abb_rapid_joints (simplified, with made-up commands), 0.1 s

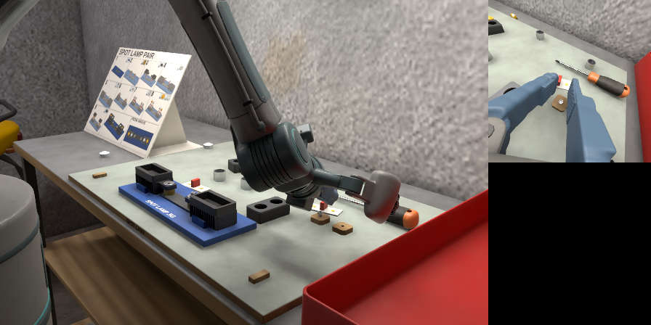R joints 53 47 107 94 54 34, 554 -363 64, 83 24 -50, 25 -97 -5, 21. Torso joints 133. Base. Camera -69 -811 362, 65 69 -30, 73 -68 0
MoveAbsJ [53.0,46.8,106.6,93.7,54.1,34.2], v10, fine, tool0;
g_MoveTo 21.1;
Set_torso [132.9];
Set_base [0.0,0.0,0.0];

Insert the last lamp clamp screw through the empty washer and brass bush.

MoveAbsJ [52.8,47.0,109.6,101.8,54.4,25.9], v400, fine, tool0;
Set_base [0.0,-0.1,0.0];
